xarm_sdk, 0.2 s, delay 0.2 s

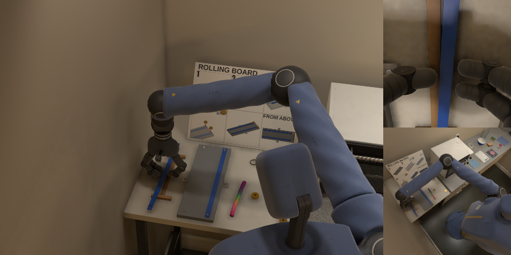R 801 242 14, 0 0 -100, 36 93 0, 22, tips 0 -23 159, 15 22 160, -15 22 160. Base. Camera -790 327 1527, 77 -9 -63, -12 -99 0
arm.set_servo_cartesian([800.9, 241.9, 14.0, 179.8, -0.1, 158.8])
arm.set_gripper_position(125)
arm.move_thumb(0.0, -23.3, 159.0)
arm.move_index(15.2, 21.6, 160.0)
arm.move_middle(-15.2, 21.5, 160.1)
base.move(0.0, 0.0, 0.0)

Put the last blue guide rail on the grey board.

arm.set_servo_cartesian([801.0, 241.9, 14.3, 179.8, -0.1, 158.8])
arm.set_gripper_position(36)
arm.move_thumb(0.0, -14.4, 158.1)
arm.move_index(15.2, 13.3, 160.0)
arm.move_middle(-15.2, 13.2, 160.2)
